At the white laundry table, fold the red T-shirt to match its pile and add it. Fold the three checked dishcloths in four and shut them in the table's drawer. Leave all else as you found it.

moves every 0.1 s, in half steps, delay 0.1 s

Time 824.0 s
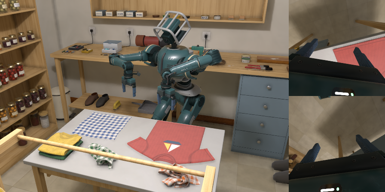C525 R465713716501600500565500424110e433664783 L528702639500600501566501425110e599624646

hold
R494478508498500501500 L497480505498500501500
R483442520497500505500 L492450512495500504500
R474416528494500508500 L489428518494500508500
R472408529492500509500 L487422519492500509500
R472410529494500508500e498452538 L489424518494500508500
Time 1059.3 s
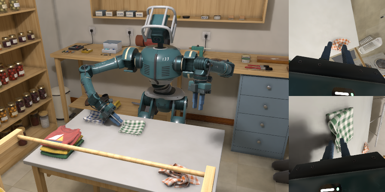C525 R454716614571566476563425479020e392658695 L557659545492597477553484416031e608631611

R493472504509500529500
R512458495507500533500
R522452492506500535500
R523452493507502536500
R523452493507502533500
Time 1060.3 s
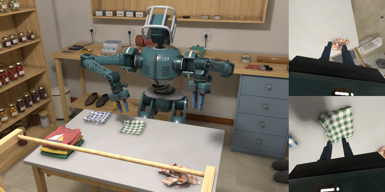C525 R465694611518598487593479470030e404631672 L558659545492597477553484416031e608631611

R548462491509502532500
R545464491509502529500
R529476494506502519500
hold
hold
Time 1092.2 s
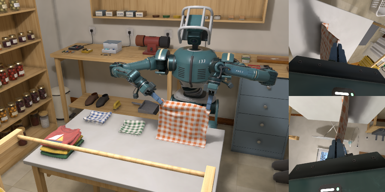C525 R518669582569556454532532589002e448650674 L575670563478592468472462412002e661638591

R516540550501496504500 L516536550513500494500e512506505
R516538550503496503500 L516536550512500495500e514502507
R516536550506496500500 L517536548512500495500e514506507
R515534548506496500500e494498526 L517534548513502494500e511512504
R515536548507498502500 L517536548513502494500
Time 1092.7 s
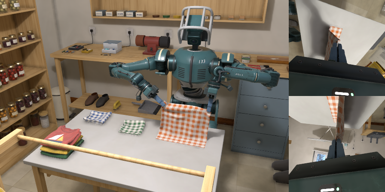C525 R523679595570558458529531591002e446652682 L580680576482596478471474408002e664640592

R515534548508498501500 L517534548510500494500
R516534550510498499500 L516534550510500494500
R516534550510498499500 L516532550513500494500
R516532550510498499500 L517532551513500494500
R517530551513500500500 L518530553512500495500
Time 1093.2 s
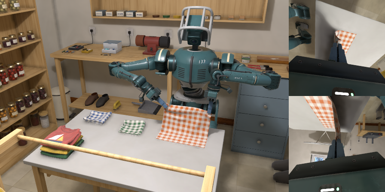C525 R527688608570561464528523593002e445653689 L584688589487599489469485406002e666644593

R516528552514502498500 L517528551512502495500
R517526551517504496500 L516524550513502497500
R515522548519506494500 L516520547513500497500
R512516539517506496500 L514516538510500497500
R509514532515504496500 L512514532509500495500
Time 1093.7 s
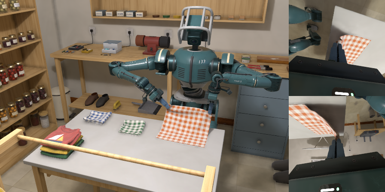C525 R532695622571564471532508594002e444654695 L589695603490600500468497405002e669647594

R506508519510504497500 L507508520
R502502509
R500500503501500502500
hold
L500500500
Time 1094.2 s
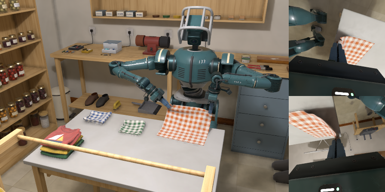C525 R533696625572564472533503594002e444654696 L590696605492600503468500405002e669647594

R497500497503502500500 L499500498
R495500494506504498500 L495500491502502499500e496490495
R491498492510508497500 L490498485503502497500e491490492
R488498489516512497500 L486496480506500498500
R486498486519514497500 L485496476506500498500
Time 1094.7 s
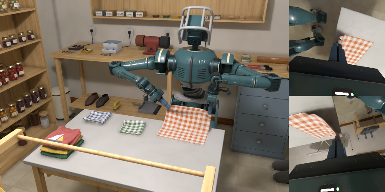C525 R531696623571565473539496592002e444654695 L588696603493600505468502405002e667646593

R484500485520516496500 L482498473506502498500
R483500483522518495500 L482498473506502495500
R483500483522518495500e501492489 L484500472506502495500
R484500482522518495500 L485500470507502496500
R486500480522518495500 L487502472509502495500
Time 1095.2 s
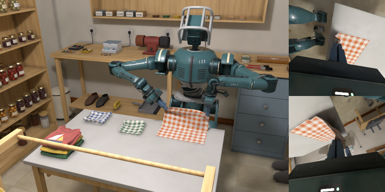C525 R527696618570567475553475581002e444652692 L583696595497599512466510407002e660646590

R486502480523518496500 L487502472509502495500
R486504480523518496500 L488504473509502495500
R488504479522520495500 L488504473510502497500
R488506479522520495500 L488506473510500497500
R488506479520518496500 L488506473509500495500
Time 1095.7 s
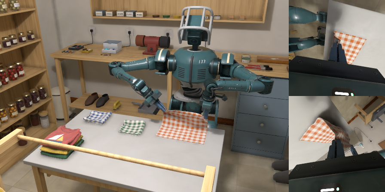C525 R524697613569568476563459565002e445653688 L579697588500598520465519408002e654648588

R488506479520518496500 L489506472509502495500
R488508476520520496500 L489508472510502494500
R486512475521520497500 L489512472512502495500
R486516475521520497500 L488516471512504495500
R487518472521522497500 L490518469510504494500
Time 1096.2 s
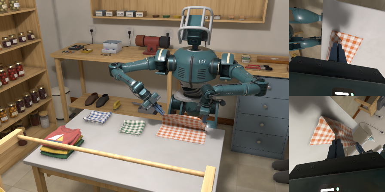C525 R521700606567571477572446544002e446653683 L576699581505595530465530412002e645649586

R487522472521522497500 L490520469510504494500
R487524472520520499500e506496474 L490524469510504494500
R488524473520520499500 L488526471510502494500
R488524473520522499500 L489526472510502494500
R489526475519522497500 L489526472510502494500
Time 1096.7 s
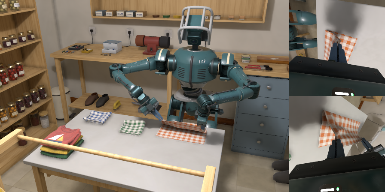C525 R518706599564573478577438518002e448653676 L573705573511591540464541416002e634653584

R488528476519522497500 L492528472509500492500
R489530478520520499500 L492530475509500492500
R489528478518518500500 L493530477508502494500
R492526481516516500500 L493528480506502495500
R494522487510514499500 L494522484505500496500
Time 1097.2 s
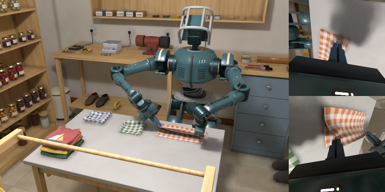C525 R515713593562576480577436493002e450655670 L570714567517586548466551421002e621657585

R494516492507510499500 L498514488
L500506494
L502502499499500498500
hold
L502500499
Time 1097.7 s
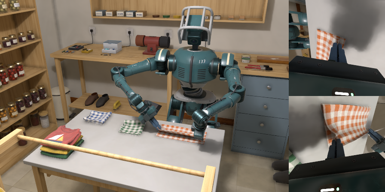C525 R515715592561576480576436489002e450656669 L569715566518586548467551421002e618658586

hold
hold
R495508491506508498500 L500508494504500499500
R493516482510516494500 L501516492507500496500
R492520481513518491500 L499520493507500496500
R491516484513516491512 L500516494503500497512
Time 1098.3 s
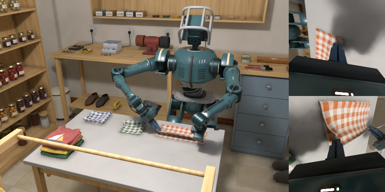C525 R514718589563575479571434477002e451657667 L569718564519583552468556423003e613659587

R495508491509512495500 L502510496502500499500
R499500496503506497514 L500502500500502500511
R499496498502502499500 L499498498
R494496500 L498498494
R487496500500500503500 L495498488496500501500
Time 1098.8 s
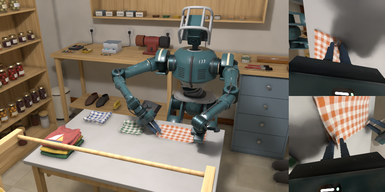C525 R513718588564574479569433471018e452658667 L569718564519583552467556424018e611660588

R479496503501500504500 L493498482491500502500
R474496506502500509500 L492496475488500505500
R471492506505500512500e495478504 L493496470484500506503
R471482506506500516500e496468501 L494488468480500507500
R474474506507500520503 L497480471475500508500
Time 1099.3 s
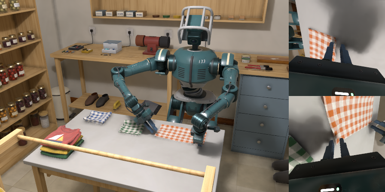C525 R506716589557580481574440469018e450653668 L567717557516590542465545418021e611657587

R485470507506500519500 L503474479478500508500e552472487
R497470505506500516504 L508472488482500507500e551470488
R507466505506500516500 L516466491482500507500
R513458502507500520503 L523458491478500508503
R521454503507500523500 L532450488477500509500
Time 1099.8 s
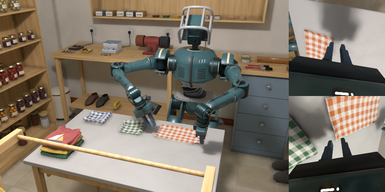C525 R505705590540591486584458466028e451645665 L571707553508597521462523410024e627650584

R525452502508500525503 L539446488476500512505
R534454500508500522500 L548444485478498511500
R547456497510500521500 L554446486481496511500
R562462492508502519500e544454444 L562448487483496511500
R573464488506502519504 L571452487485494513503e585480522
